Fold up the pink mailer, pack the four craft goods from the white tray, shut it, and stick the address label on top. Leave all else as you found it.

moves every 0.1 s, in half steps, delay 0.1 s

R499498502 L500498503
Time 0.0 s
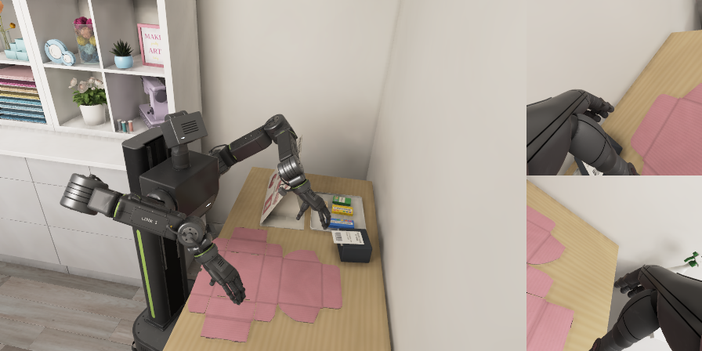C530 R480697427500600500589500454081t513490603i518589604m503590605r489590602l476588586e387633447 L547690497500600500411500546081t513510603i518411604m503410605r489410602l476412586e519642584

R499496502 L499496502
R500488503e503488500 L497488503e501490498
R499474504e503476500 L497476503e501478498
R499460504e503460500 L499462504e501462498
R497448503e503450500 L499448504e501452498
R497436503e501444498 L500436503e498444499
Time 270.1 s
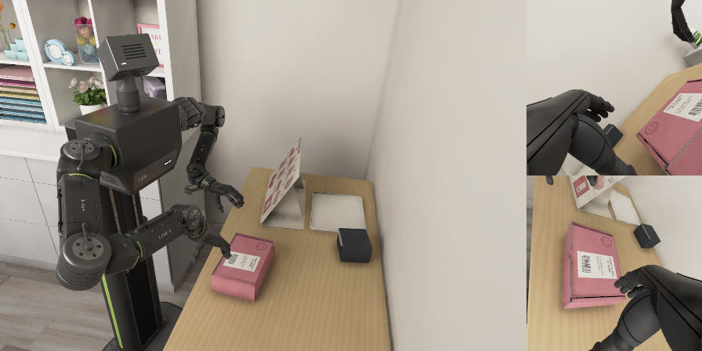C530 R464698461488599493584514553081t513490603i518589604m504590605r490590602l477588585e410638390 L474703533549582469431558544081t512511603i518411604m503410605r489410602l476412586e449645622

hold
R497500500
hold
hold
hold
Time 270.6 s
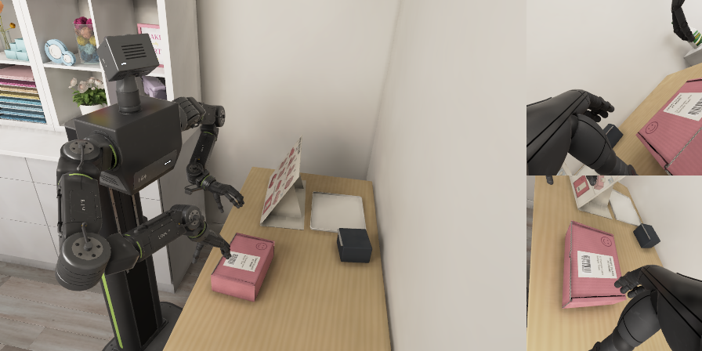C530 R464698461488599493584514553081t513490603i518589604m504590605r490590602l477588585e409638390 L474703533549582469431558544081t512511603i518411604m503410605r489410602l476412586e449644622

hold
hold
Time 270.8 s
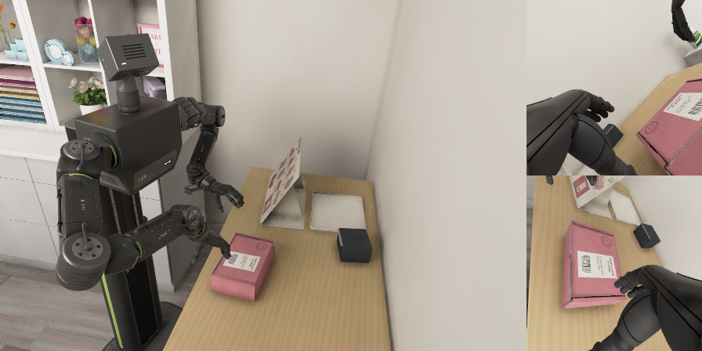C530 R464698461488599493584514553081t513490603i518589604m504590605r490590602l477588585e409638390 L474703533549582469431558544081t512511603i518411604m503410605r489410602l476412586e449644622

hold
hold
hold
hold
hold
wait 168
done
